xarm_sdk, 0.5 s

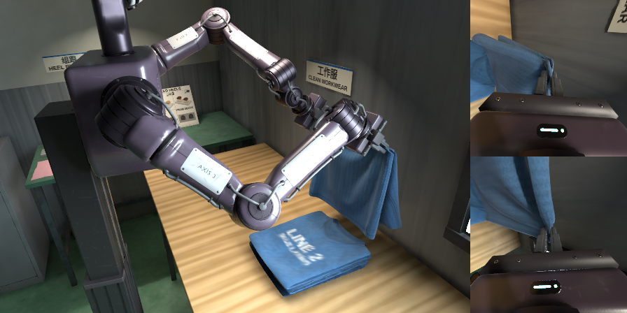R 732 -117 425, 76 18 -63, 61 14 78, 7. L 679 108 425, 76 18 -63, 61 14 78, 7. Base. Camera 146 -860 842, 18 88 -44, 97 -23 -6
right.set_servo_cartesian([732.0, -116.6, 425.5, 129.0, 0.0, 103.2])
right.set_gripper_position(50)
left.set_servo_cartesian([678.6, 108.3, 425.1, 128.8, -0.1, 103.4])
left.set_gripper_position(54)
base.move(0.0, 0.0, 0.0)

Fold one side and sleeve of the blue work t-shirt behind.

right.set_servo_cartesian([762.7, -121.5, 414.0, 127.8, 0.1, 98.9])
right.set_gripper_position(0)
left.set_servo_cartesian([726.2, 106.5, 413.3, 127.9, -0.1, 99.1])
left.set_gripper_position(1)
base.move(0.0, 0.1, 0.0)
